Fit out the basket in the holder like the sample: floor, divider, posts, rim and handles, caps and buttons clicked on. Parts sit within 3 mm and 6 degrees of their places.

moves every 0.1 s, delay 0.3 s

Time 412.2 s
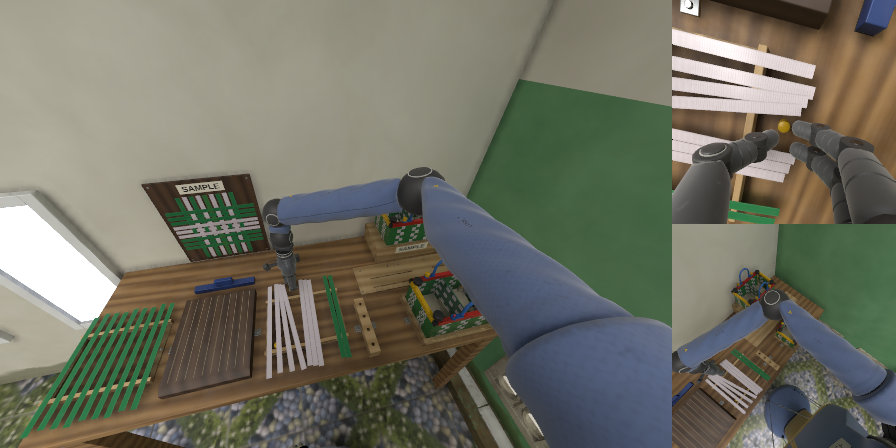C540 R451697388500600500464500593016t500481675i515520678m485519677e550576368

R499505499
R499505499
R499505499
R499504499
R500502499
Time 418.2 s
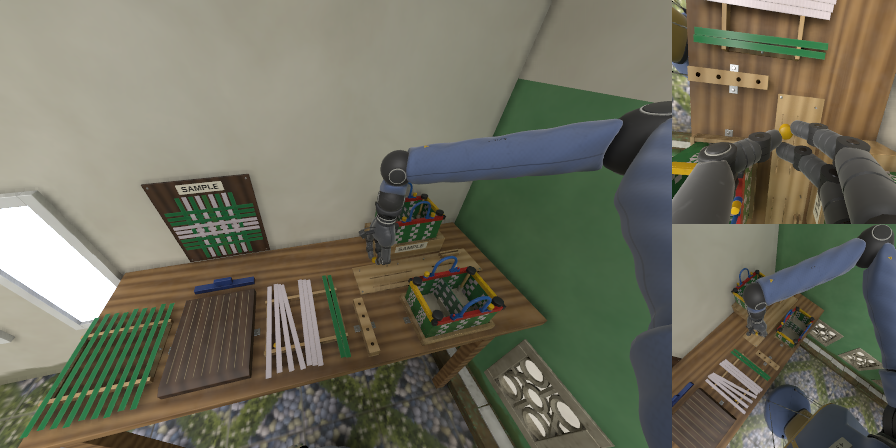C540 R540654385496600504476495597001t500486675i515517678m485501674e635535340

R551477498500502500500e537494463
R551477498500503500500e536495462
R552478498501503500500e534497461
R553481498e531499462
R553485498500502499500e528498463
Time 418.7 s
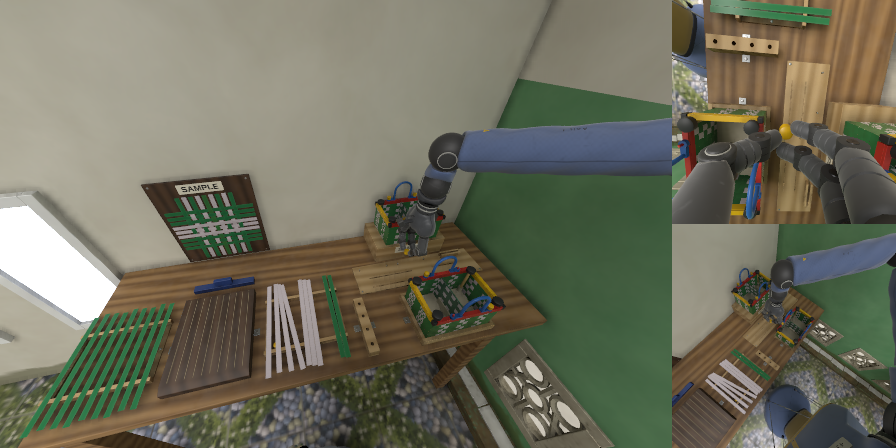C540 R567642384495600505480495598001t500486675i515517678m485501674e656530320

R554490498500503500500i500484494e524492463
R553496498e523496464
R552507498501502500500e521507468
R547520498501502499500e518516475
R538532498501502499500e513519483
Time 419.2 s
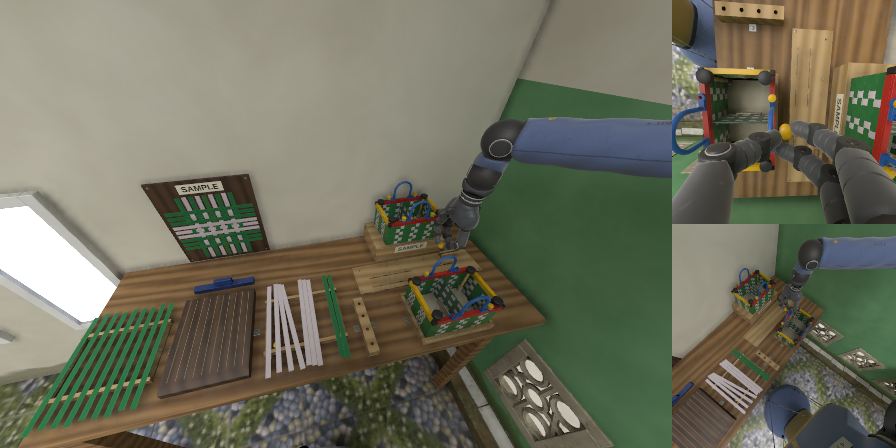C540 R593636384494600506484494599001t500486675i515517678m485501674e668528304

R525539499500502500500
R513539499
R505533499501501500500
R501525499
R500517499
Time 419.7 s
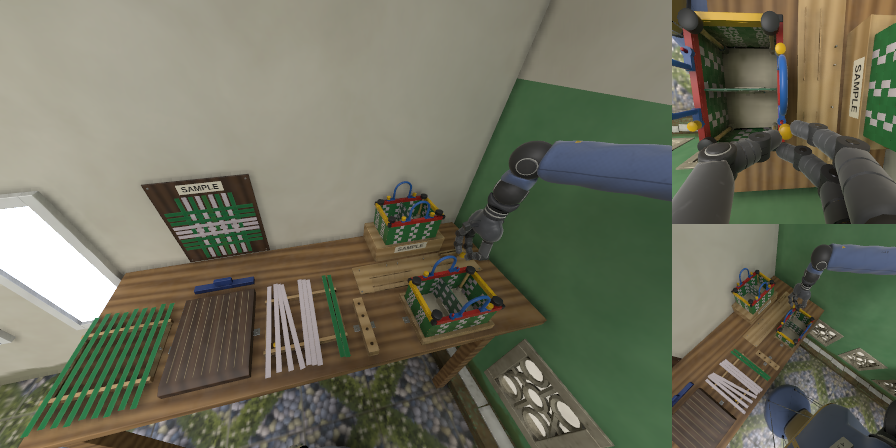C540 R613653383494600506488494599001t500486675i515517678m485501674e676537293

R499508499
R499501499
hold
hold
hold
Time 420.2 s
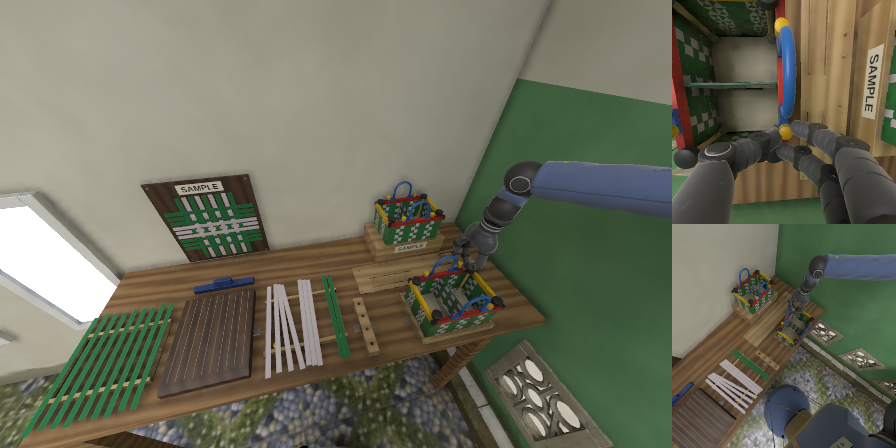C540 R614661383494600507488493599001t500486675i515517678m485501674e676541293

hold
hold
R498497499
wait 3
R499500499
R499502498
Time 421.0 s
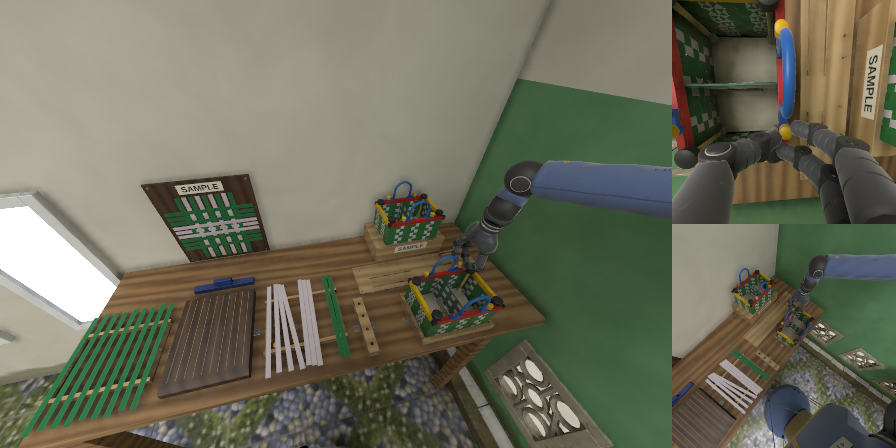C540 R614661383494600507488492599001t500486675i515517678m485501674e676540293

R499503497
R498502498
R498501499
R499500499
R499501499
R499502499t500509497i500483493m500498500
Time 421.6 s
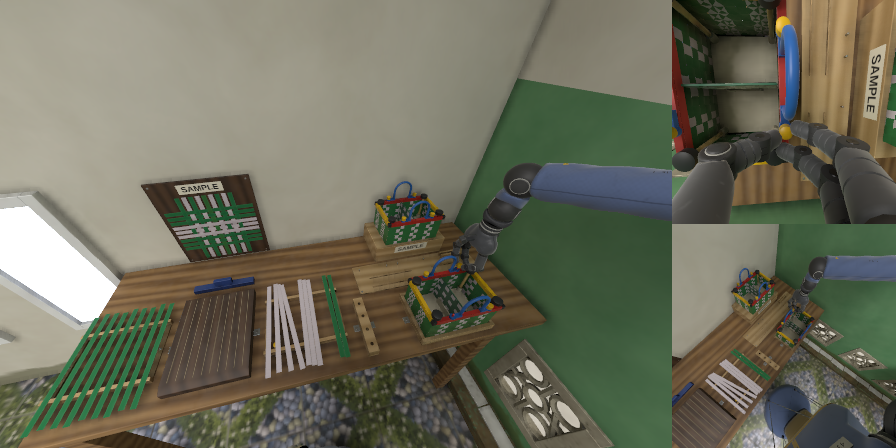C540 R614662383494600507488493599001t500486675i515517678m485501674e676541293

R499502499
R499502499
R499501499
R499500499
hold
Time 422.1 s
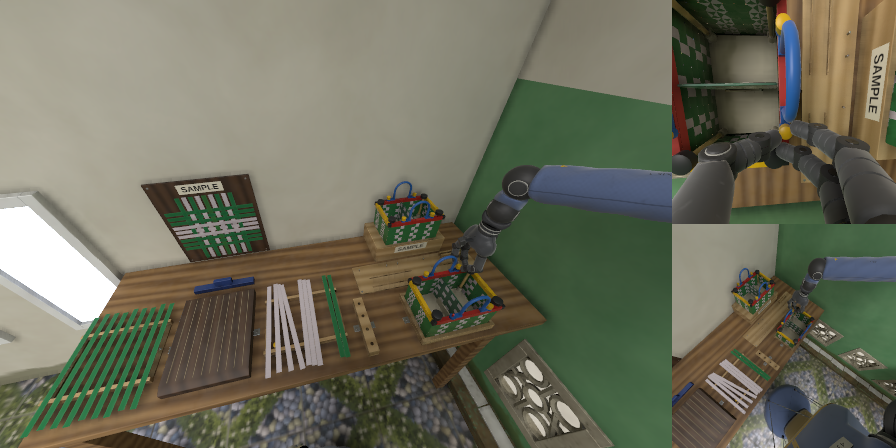C540 R614664383494600507488493599001t500485676i515517678m485500674e676542294

hold
Rt500508497i500487495
Rt500503499i500496499
Rt500499500i500501500m500501500
Rt500498500i500502500m500503500
Rt500497500i500503500m500504501
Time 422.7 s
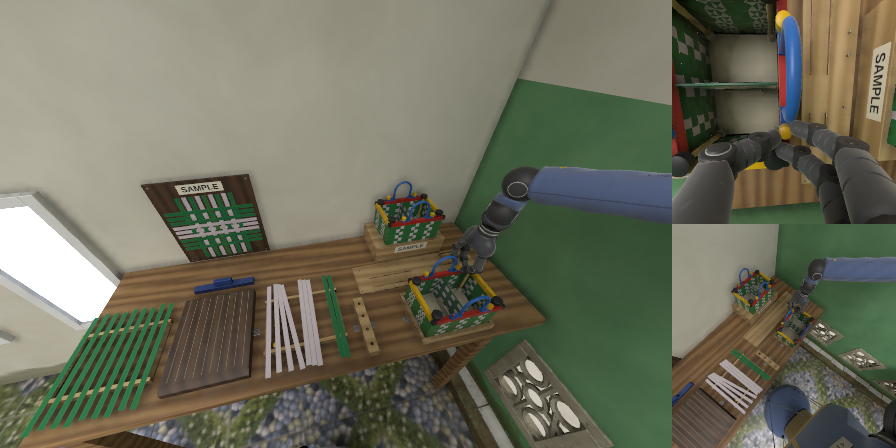C540 R614665383494600507488493599001t500485676i515517678m485500674e676542294

Rt500496500i500504500m500505501
Rt500495500i500504500m500514502
Rt500497500i500501500m500514503
Rt500499500i500498500m500513502
Rm500507502
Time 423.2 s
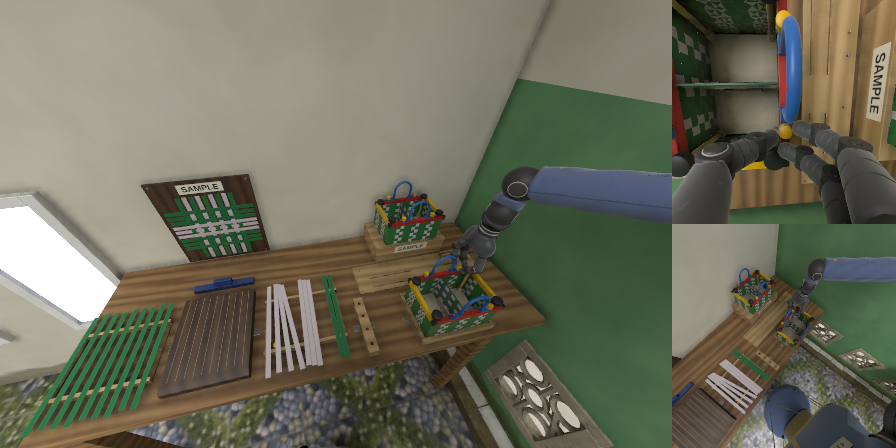C540 R614665383494600507488493599009t500481676i515521678m485504675e676542294

Rm500504501
hold
R499497499
R499489499499501499500
R498482500498501498500
R495483506496500496500
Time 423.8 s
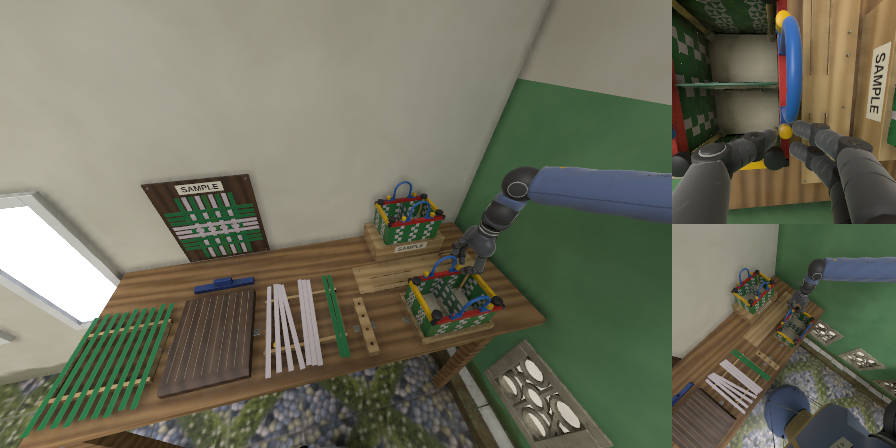C540 R614665383494600507488493599018t500479677i515520678m485519678e676542294

R492490512495500495500
R491496515496501496500
R493498513
R496498506
hold
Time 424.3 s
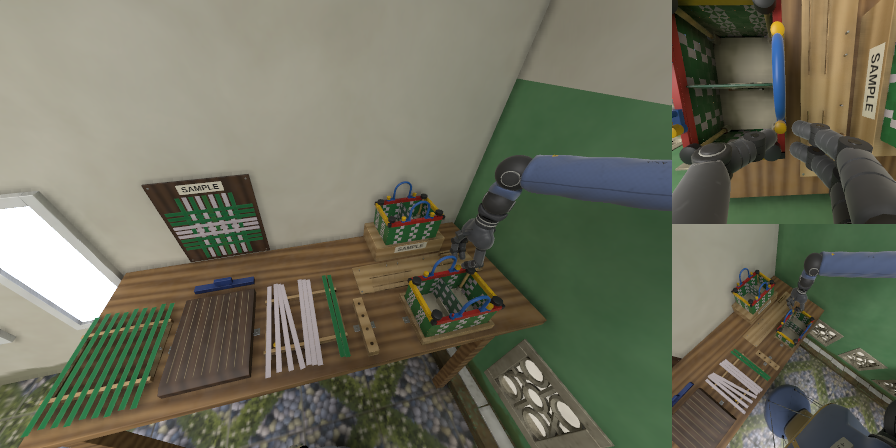C540 R613659386499600501489498599018t500479677i515520678m485519678e670538303

hold
hold
R498502500
R498505500499499500500
R498506499
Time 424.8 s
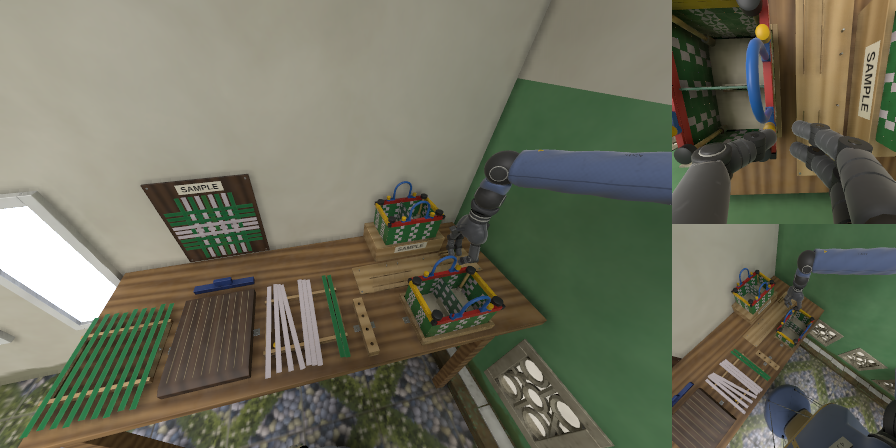C540 R611659389500600501489499599018t500479677i515520678m485519678e669538305

R499505498
R499505498
R500507498
R500509498t500498501
R500511498t500496502
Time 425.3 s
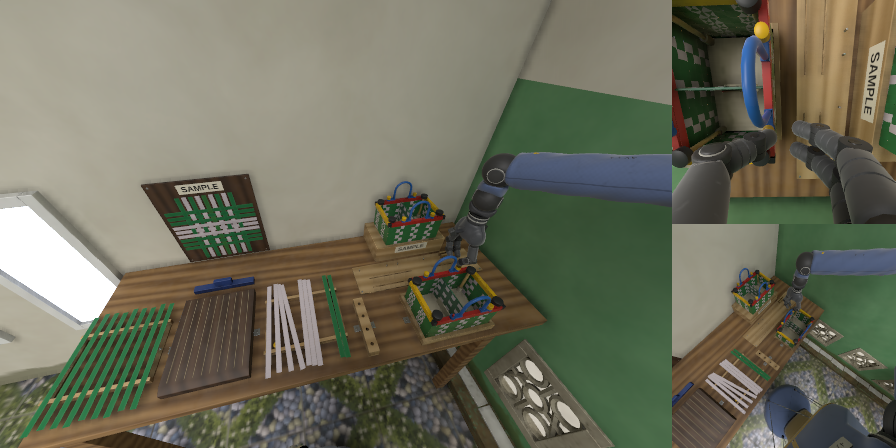C540 R611661389500600499489501599017t500480676i515520678m485519678e669539306

Rt500494503
Rt500492504
R500504499t500491505
R500500499t500490505
R500496499t500490505e502499497
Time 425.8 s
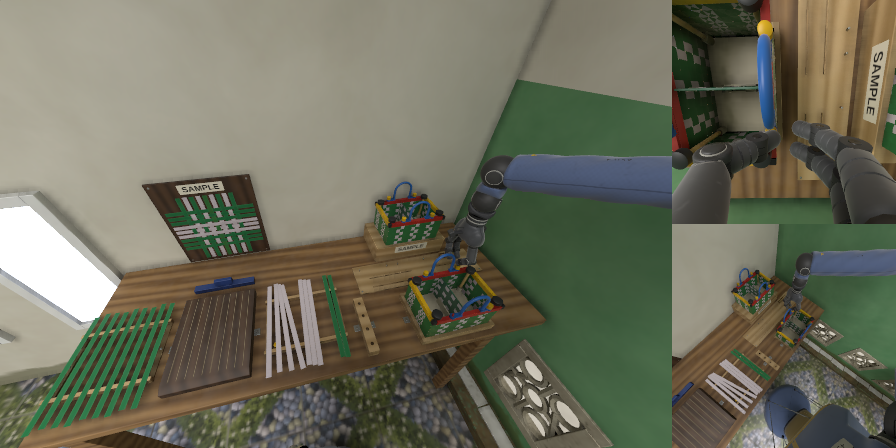C540 R612663389500600499489501599013t500484674i515520678m485519678e669540308

R500494498e502495496
R499495498t500494502e501498498
Rt500498501
Rt500502499
Rt500505498
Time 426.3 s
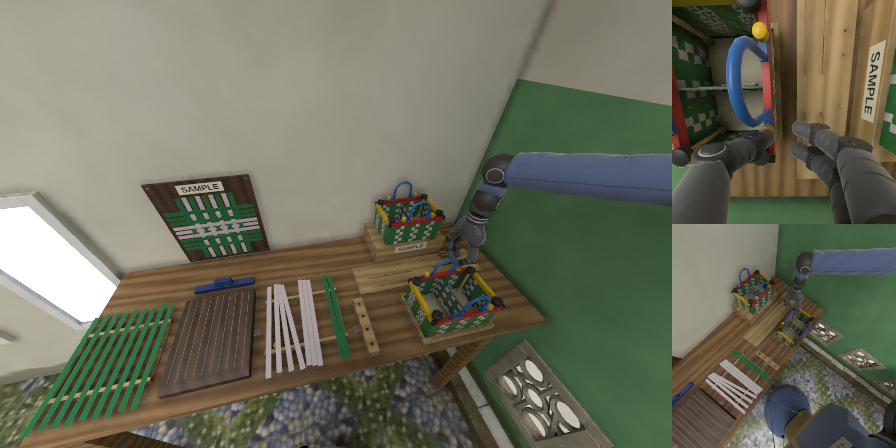C540 R611661389500600499489501599022t500475679i515520678m485519678e668538306

Rt500505498
Rt500500498i500503500m500504500
R499497499t500493499i500509500m500510500
R499494499501500500500m500509500
R499485499501498500500
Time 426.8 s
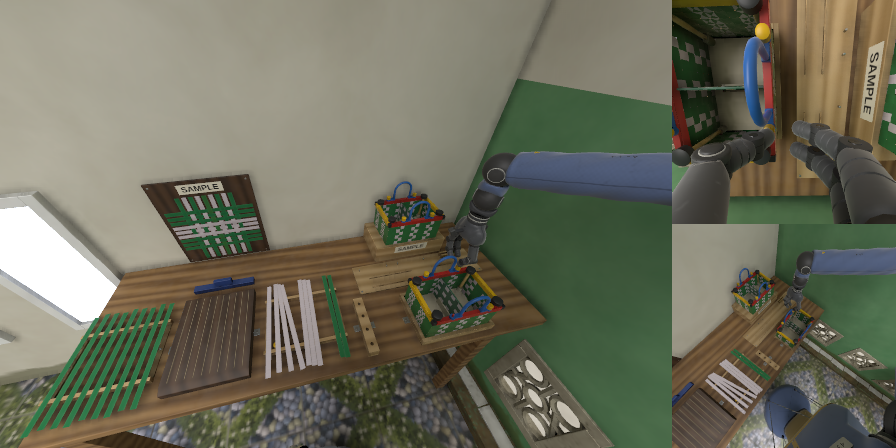C540 R611661389500600500489500599019t500477677i515520678m485519678e669538306

R497474498500495500500
R492463496500489501500
R485457495500484502500e498481497
R475460492499482502500e493470501
R466468489499481502500e488470507
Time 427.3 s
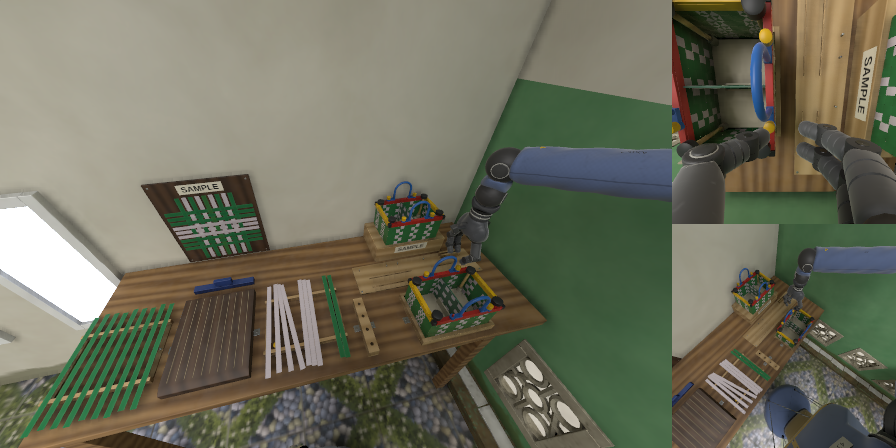C540 R611655389500600500485500599035t500470677i515528678m485528678e669536304

R461481487499481502500e489482509
R459490487499481502500e489491512
R458498486499481502500
R459502487499481503500
R461506487499482503500
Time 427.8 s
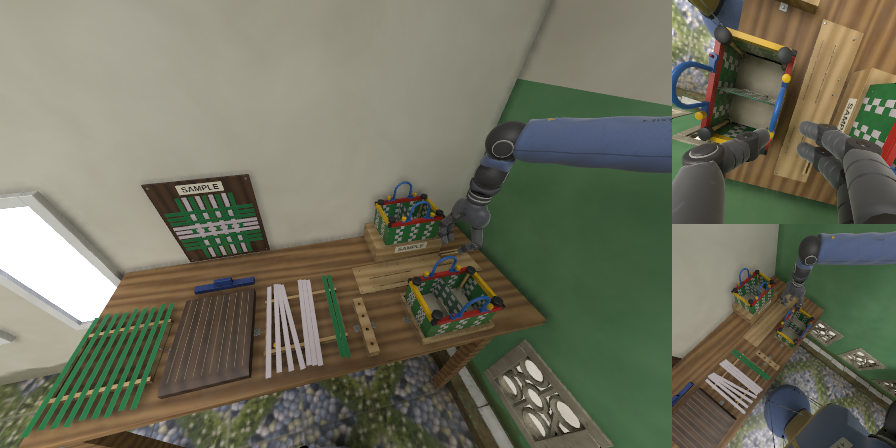C540 R596638384496600499452499588036t500470677i515529678m485528678e665523306

R461508487499482503500e486501518
R461509487499481503500
R462510488499481503500
R464510488500481503500
R464510488500481503500
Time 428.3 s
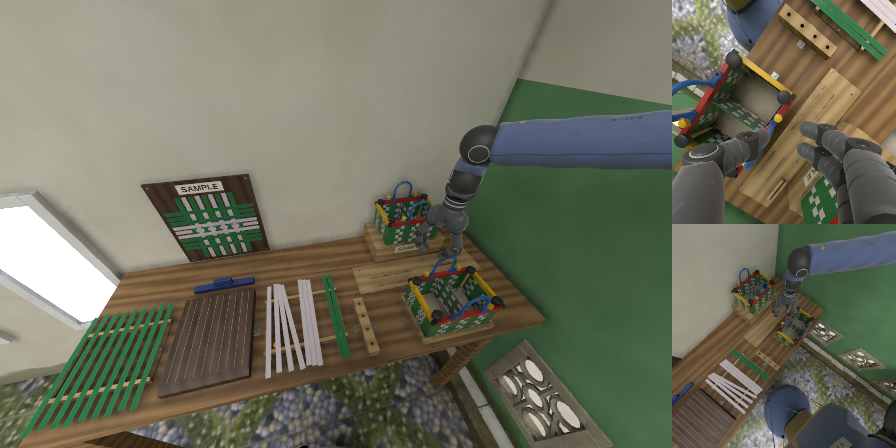C540 R575641378493600496425497566036t500470677i515529678m485528678e657522316

R464511487499481502500
R464510489499481502500
R464509489500481503500
R465510489500482503500
R466510488500482503500
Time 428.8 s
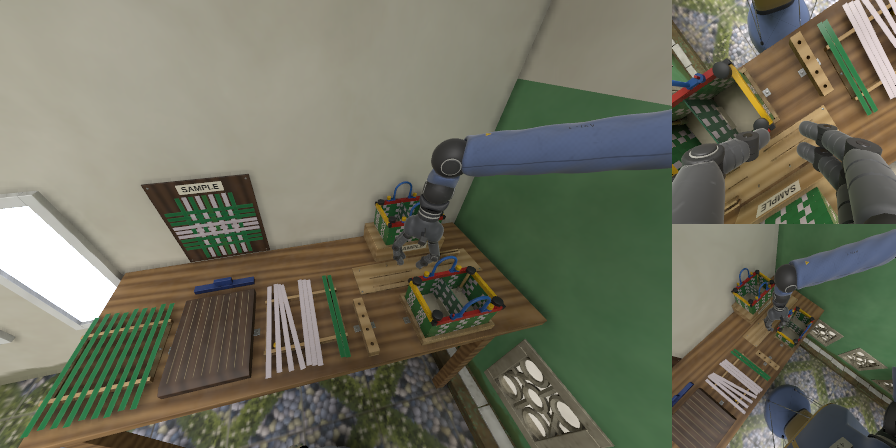C540 R556647372491599492407495537036t500470677i515529678m485528678e648524327

R466510488499481503500
R466510489499481503500
R465510489500481502500
R465510489500482502500e474504520
R465509489500481503500e472503519
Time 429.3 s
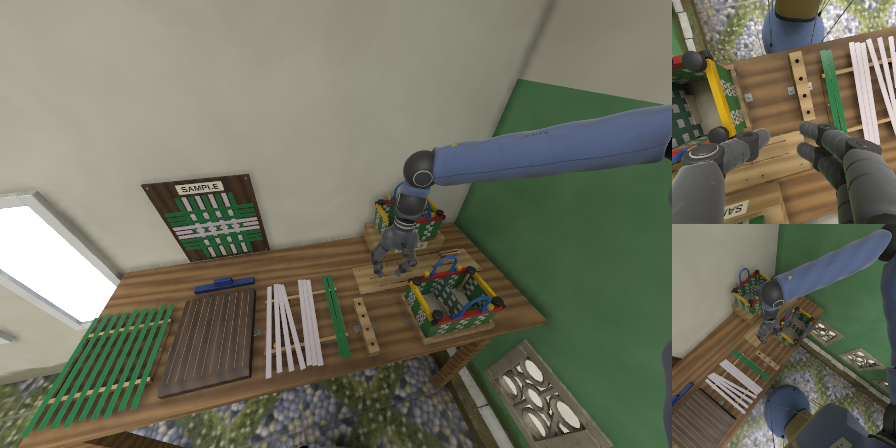C540 R540652367490599488401491507036t500470677i515529678m485528678e639527336

R466509489499481503500
R466510488499481502500
R465510488500482502500
R465510489500482503500e469506517
R465510489500481503500
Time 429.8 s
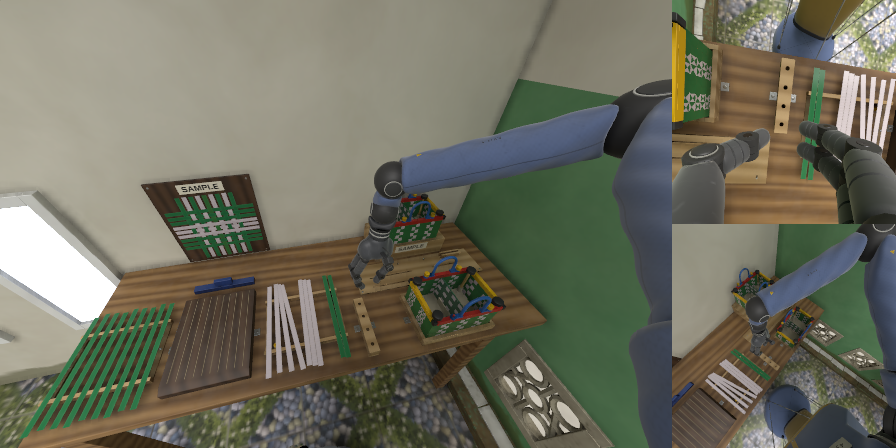C540 R523658362491598484405487472036t500470677i515529678m485528678e624529347

R465510489500481503500
R464510488500481502500
R464510488499481502500
R463510488499481503500e461505513
R463511488500482503500
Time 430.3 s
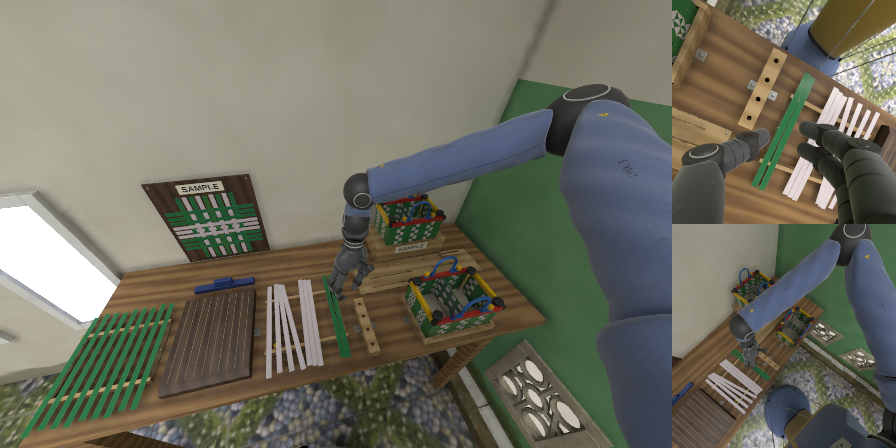C540 R505664357493598481420483442036t500470677i515529678m485528678e606532357

R463511487500482503500
R463510488500481502500
R462511488500481502500
R461511487500481502500e454507508
R461512487500481503500e455506506
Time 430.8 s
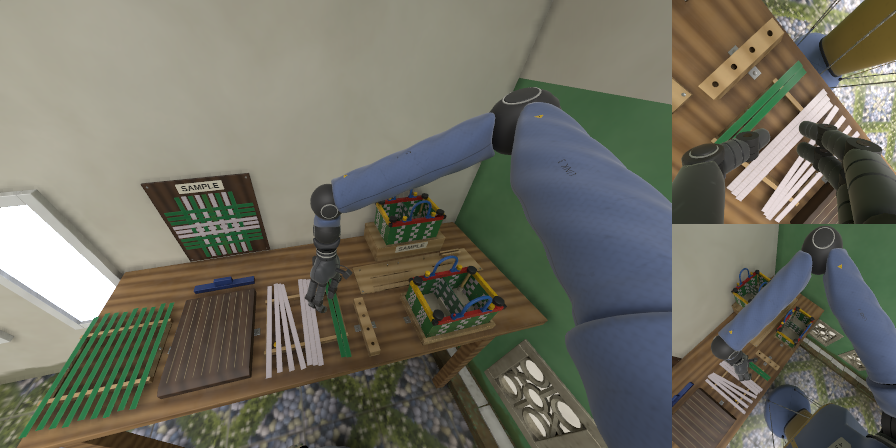C540 R486670351496597478445479419036t500470677i515529678m485528678e585535364

R460512487500481503500e452507504
R459513487500482503500e451509502
R458512486500482503500
R458513486500482502500
R459515486500482502500
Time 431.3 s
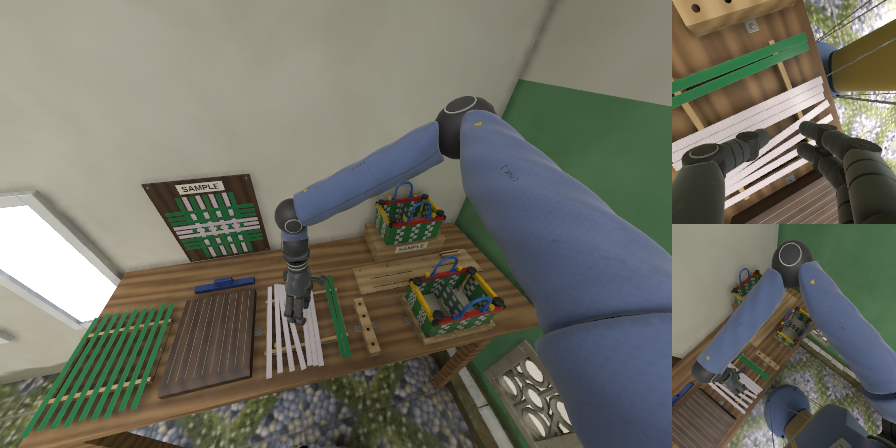C540 R467677345500597477477477405036t500470677i515529678m485528678e560539368

R465517487500485502500
R474518488500488502500
R485517491500491502500
R493513494500494501500
R498507497500497501500
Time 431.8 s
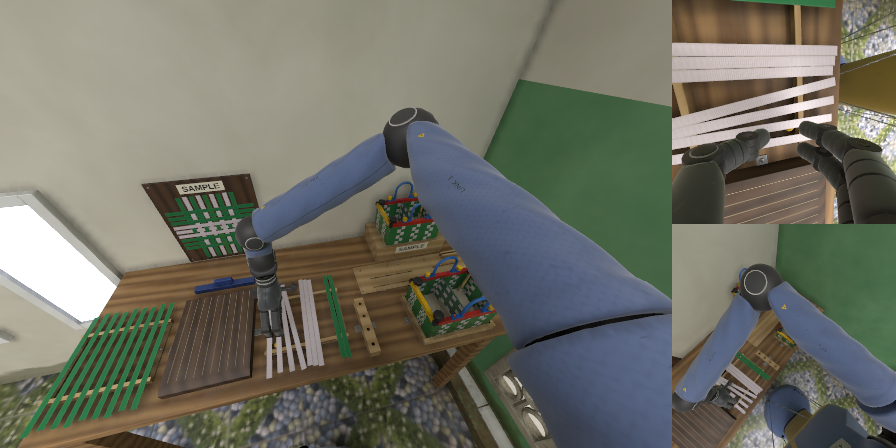C540 R446685339504597476509476403036t500470677i515529678m485528678e534544367

R499502498
Re500497500
hold
hold
hold
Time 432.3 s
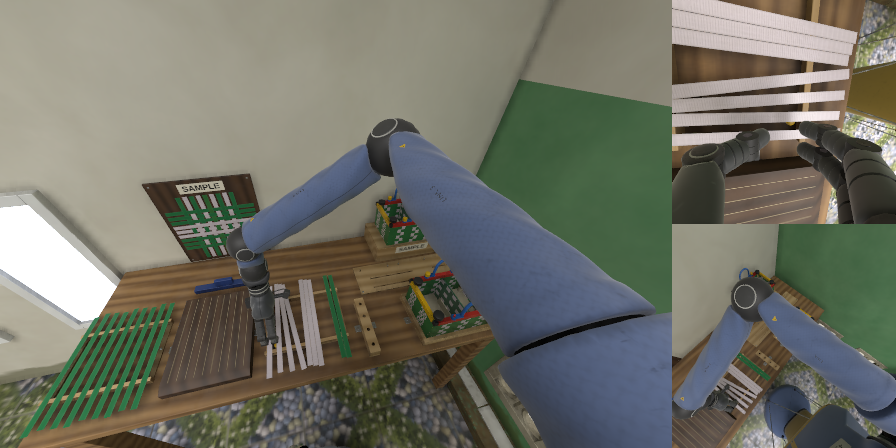C540 R442691336505597476519476405036t500470677i515529678m485528678e528548366

hold
R501499499
R502500499
hold
hold
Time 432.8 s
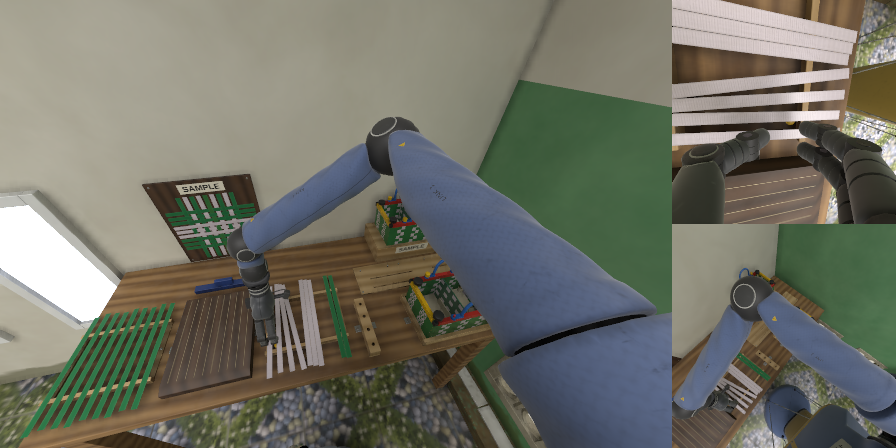C540 R442691336505597476519476405036t500470677i515529678m485528678e527547366

hold
R500507499
R500514498
R500515498
R500510499
R504505500
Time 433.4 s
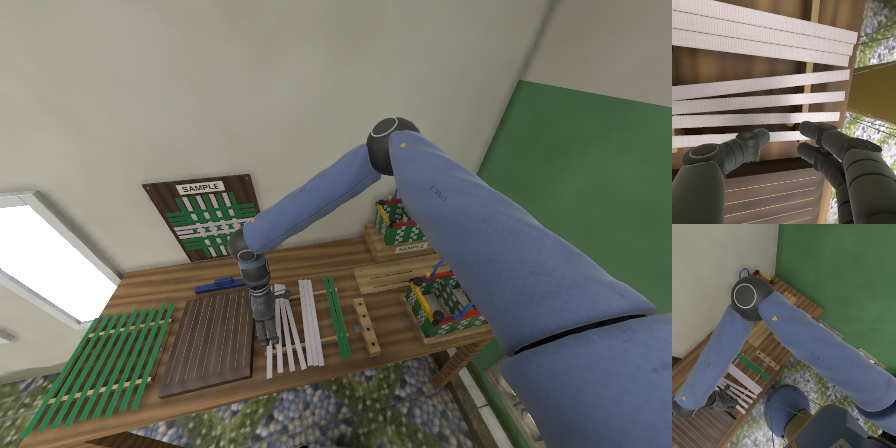C540 R442692336505597476519476405036t500470677i515529678m485528678e528548367

R509501501
R512499501
R512499502
R512499502
R512499502
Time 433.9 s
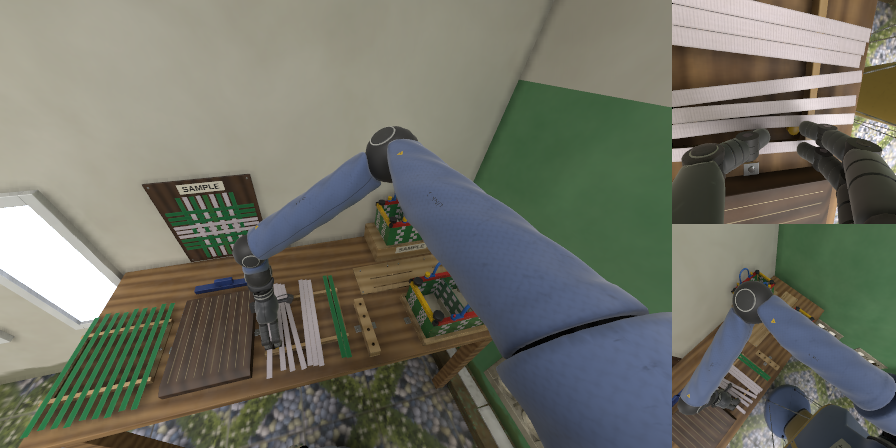C540 R445698336505597476519476405036t500470677i515529678m485528678e529552367

R511499501
R508498501
R503491500
R498484498
R494486489
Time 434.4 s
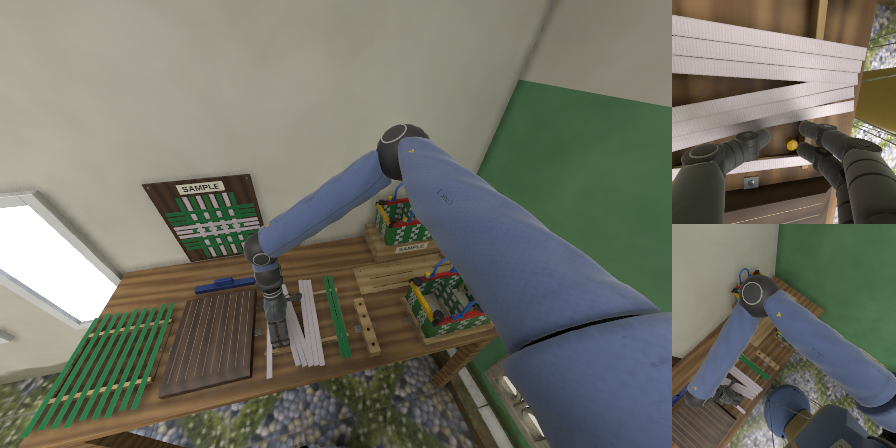C540 R451698338505597476519476405036t500470677i515529678m485528678e535551368

R492493480e490497498
R491498474
R490500474
R492501477
R494500483
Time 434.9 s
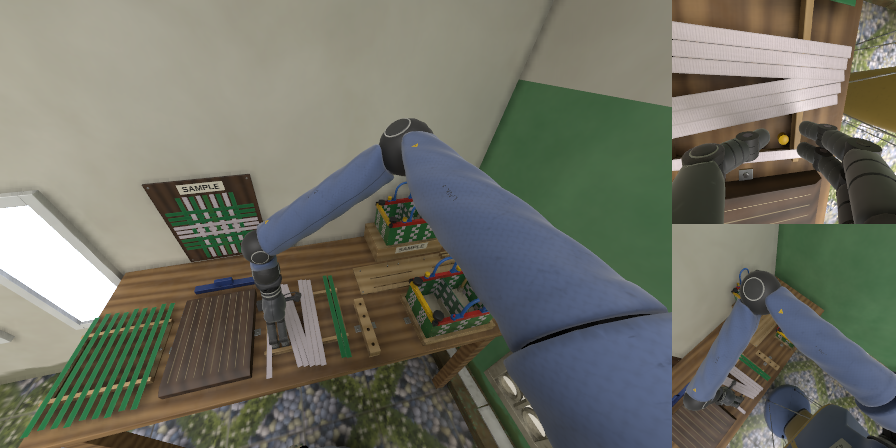C540 R450693333505597477519476405036t500470677i515529678m485528678e533548367

R497499491
R499499497500499500500
hold
hold
hold
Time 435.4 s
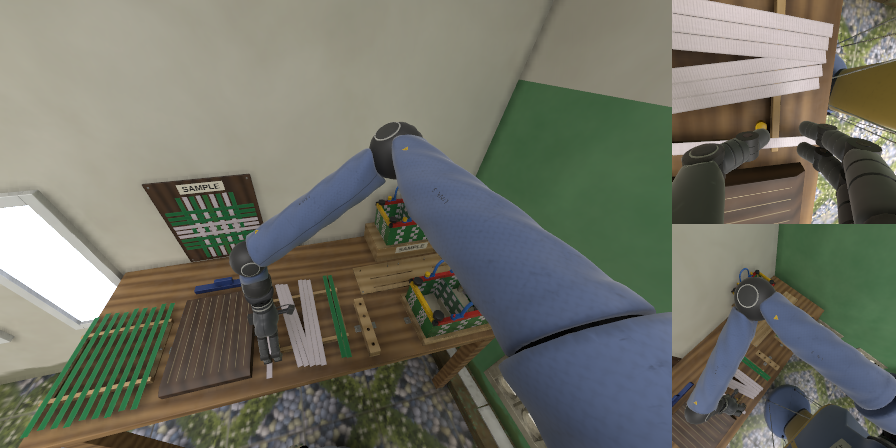C540 R447693324505597477519476405036t500470677i515529678m485528678e530550367

R500501499
R500503499
R500505499
R499504499
R499504499
R500504499
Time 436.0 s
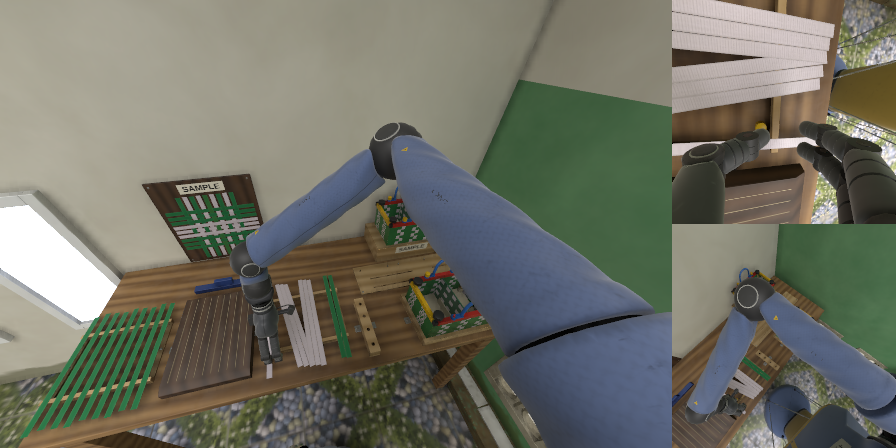C540 R447694324505597477520476405036t500470677i515529678m485528678e530550367

R500503499500501500500
R499502499
R499501499
R500502499
hold
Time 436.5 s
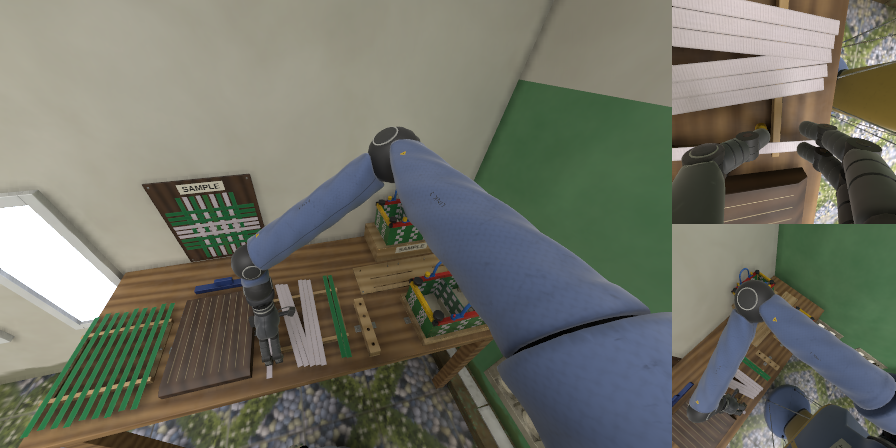C540 R447696324505597476519476405036t500470677i515529678m485528678e529552367

R499501499
R499499499
hold
hold
hold
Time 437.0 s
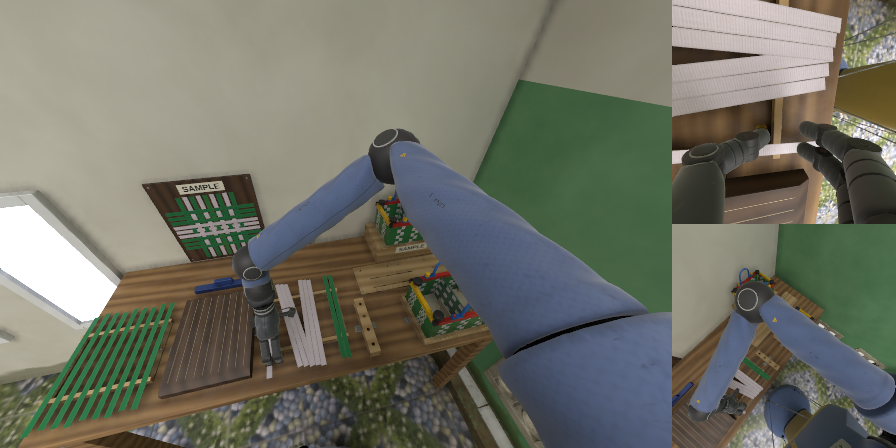C540 R447697324505597476519476405035t500470676i515529678m485528678e529553367

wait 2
R499500499
R499501499
R500501499
R500501499
hold
Rt500498501
hold
R501501502
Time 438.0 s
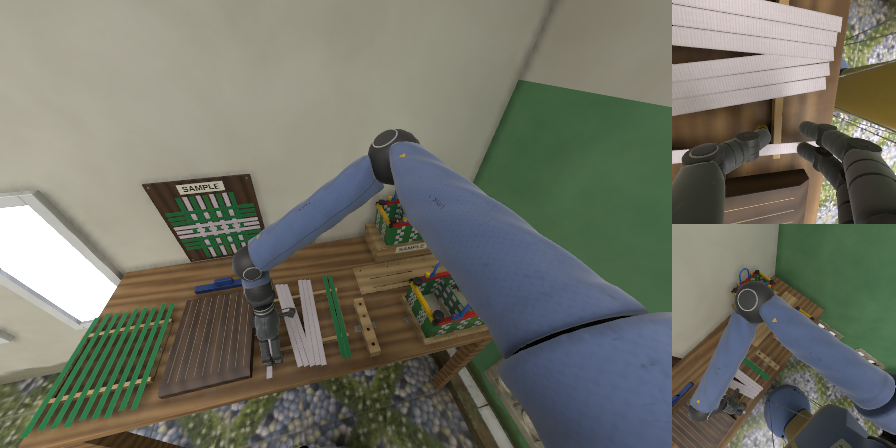C540 R447698325505597477519476405035t500471676i515529678m485528678e529553367

R501501506
R502501509t500497501
R503501510t500496501
R503501510
R503501511t500495501
R503501511
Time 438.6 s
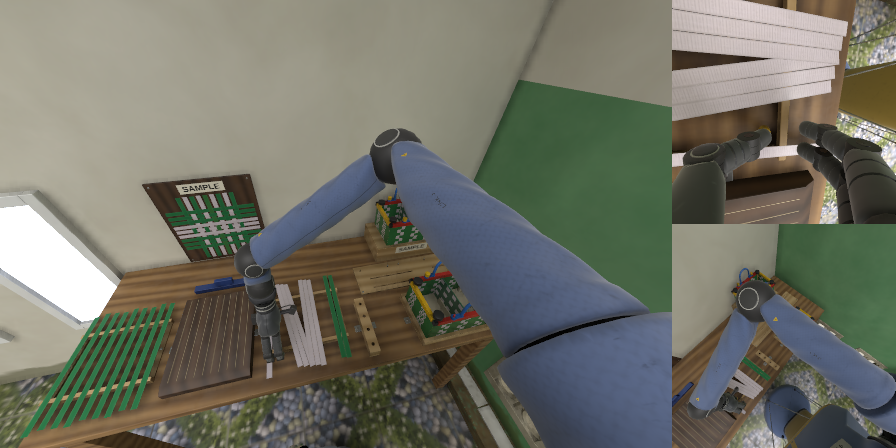C540 R448698328505597477519476405034t500472676i515529678m485528678e531553367

R503501511t500495502
R503501510t500495502
R502499509t500499500
R500493506501500500500t500502499
R498488504504500500500t500503499
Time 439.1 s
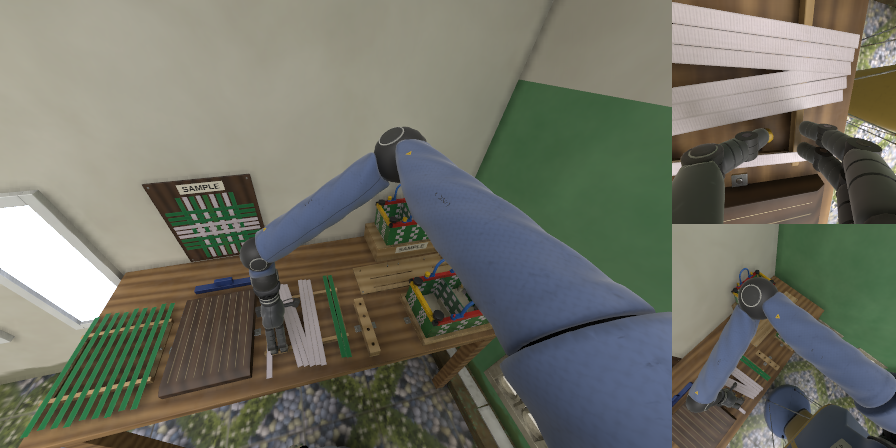C540 R449698333505597477519476405038t500468677i515529678m485528678e533552368

R495491505509499501500
R493497508514499503500e491486498
R492501509515500503500e490490498
R493501508513500503500e491494498
R496500505508500502500
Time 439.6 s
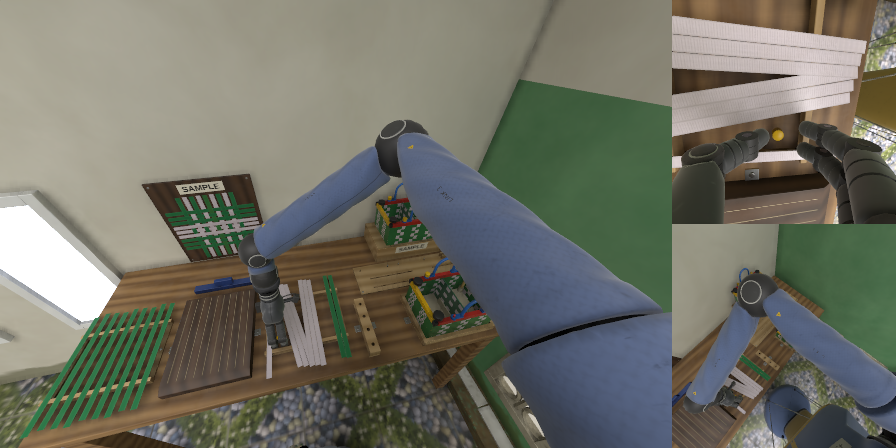C540 R448695337504599485520484403036t500469677i515529678m485528678e533549367

hold
hold
hold
R500498492495500499500
R501496486490500498500
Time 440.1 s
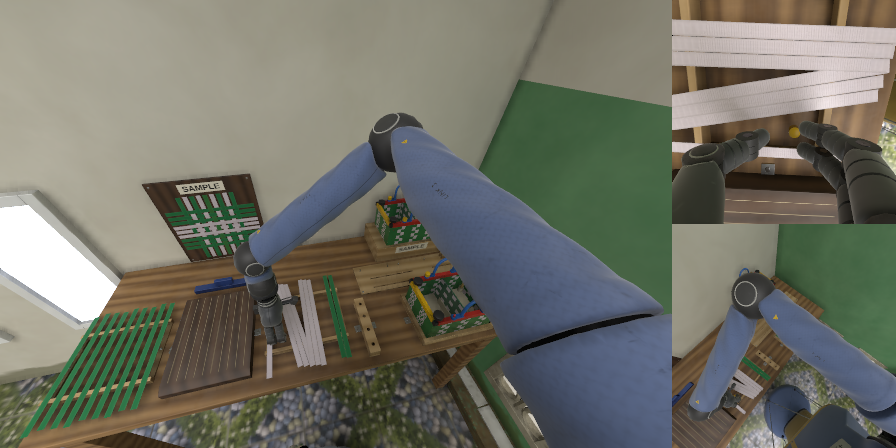C540 R447696341500600500520500402036t500470677i515529678m485528678e529545367

R501495483487500497500
R501495482487500497500
R501495482489500497500
R501496485492500498500
R501497490
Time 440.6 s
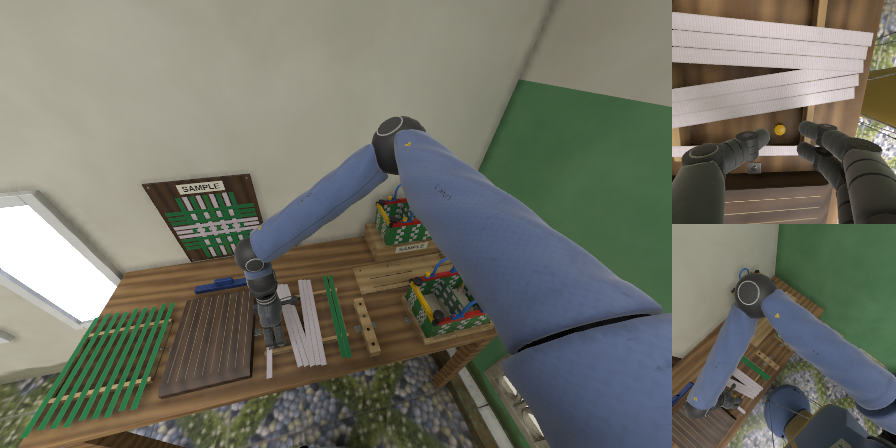C540 R447694334503599484520484403036t500470677i515529678m485528678e531548367

R501499496498500499500
R500499499
R499499500500500500500
R499499499
hold
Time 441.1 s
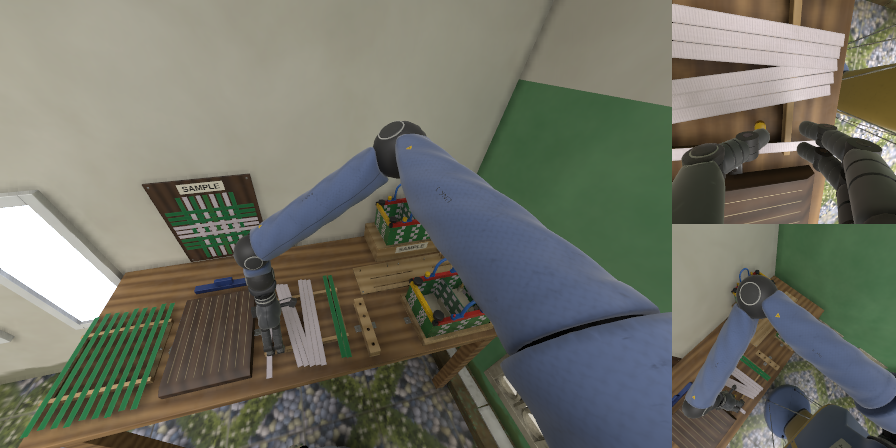C540 R448693330505597476519476405036t500470677i515529678m485528678e532549367

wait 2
R500500500
R500503500
R500504499
R499504499
R499504499
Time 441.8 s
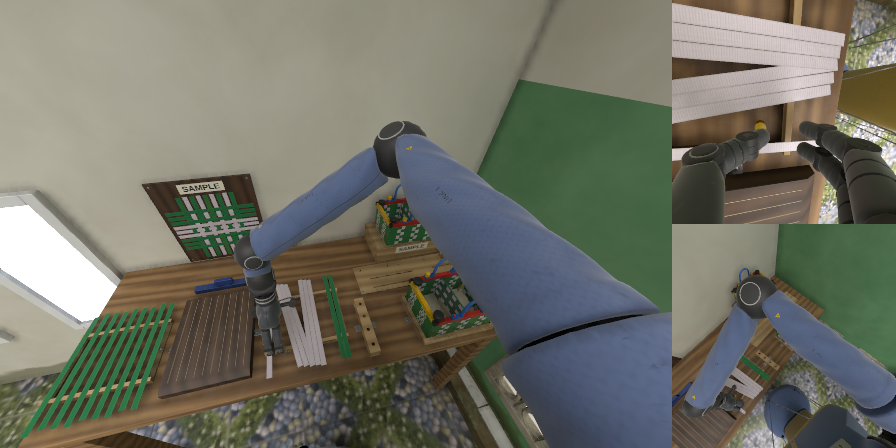C540 R448693330505597477519476405036t500470677i515529678m485528678e532549367

R500505499
R500504499
R500502499
R499502499
hold
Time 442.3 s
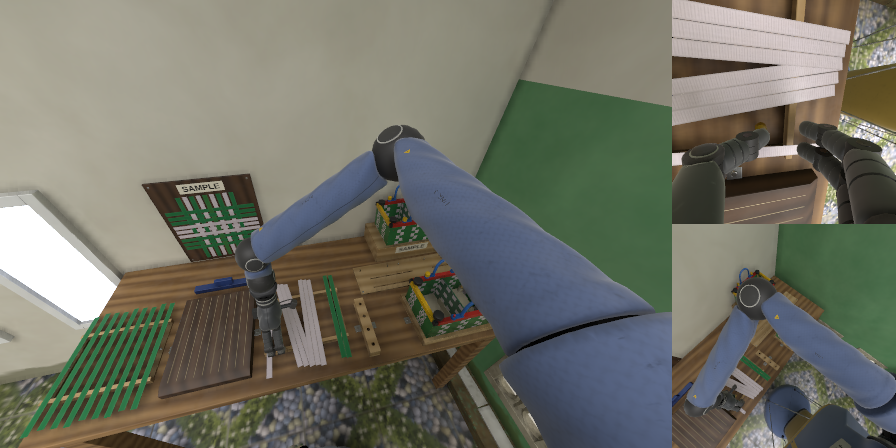C540 R448696330505597476519476405036t500470677i515529678m485528678e531552367

R499501499
R499501500
R500499499
hold
R499499499
